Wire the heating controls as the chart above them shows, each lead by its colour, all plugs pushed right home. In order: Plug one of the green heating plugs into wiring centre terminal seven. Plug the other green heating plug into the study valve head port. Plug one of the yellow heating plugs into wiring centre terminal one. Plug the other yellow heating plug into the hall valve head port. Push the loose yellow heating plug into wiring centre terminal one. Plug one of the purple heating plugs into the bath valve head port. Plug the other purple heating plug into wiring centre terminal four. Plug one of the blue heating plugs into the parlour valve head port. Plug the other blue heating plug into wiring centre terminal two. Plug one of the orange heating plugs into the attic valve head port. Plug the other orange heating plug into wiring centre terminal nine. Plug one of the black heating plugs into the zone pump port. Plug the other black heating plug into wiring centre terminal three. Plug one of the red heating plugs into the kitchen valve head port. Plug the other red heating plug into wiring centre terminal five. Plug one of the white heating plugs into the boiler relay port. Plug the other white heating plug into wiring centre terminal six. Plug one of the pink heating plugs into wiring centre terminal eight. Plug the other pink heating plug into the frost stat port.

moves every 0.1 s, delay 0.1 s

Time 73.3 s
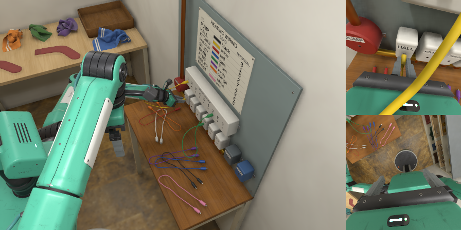C548 R466647362499600500516500401110e445622276 L513791539575556535542500409013e383736509

L493499496
L488499494
L484499491499500501500
L484498491498500504500
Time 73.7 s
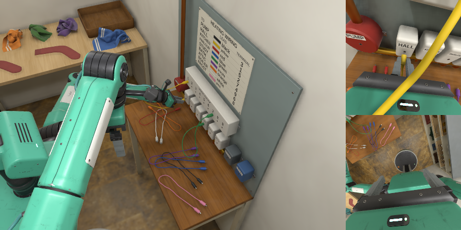C548 R466647362499600500516500401110e444622276 L511791538576556535542500409013e381734509

L487497492496500508500
L489498491495500512500
L490498490494500515500
L491498491493500514500
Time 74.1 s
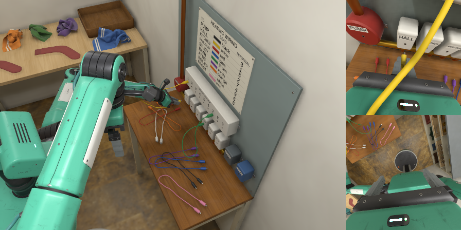C548 R466647362499600500516500401110e445622276 L505791535566569531542501409013e380728510

L499498496495501510500
L507498501
L507498502
L503499501
